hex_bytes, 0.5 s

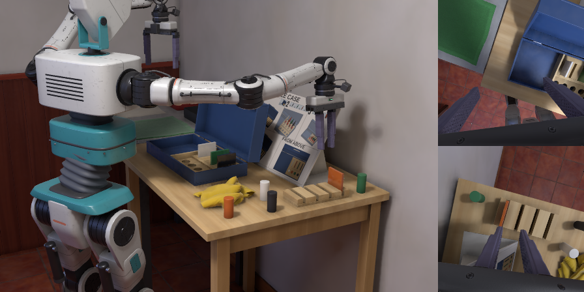R 355 575 1804, 6 99 -11, -84 -1 -55, 34. L -227 386 2270, 0 100 0, 83 0 -56, 128. Base. Camera 744, 0 31 95, 100 0 0

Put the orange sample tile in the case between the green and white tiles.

8FE716AD47D081C9BCBB9800800800800800800000800800800
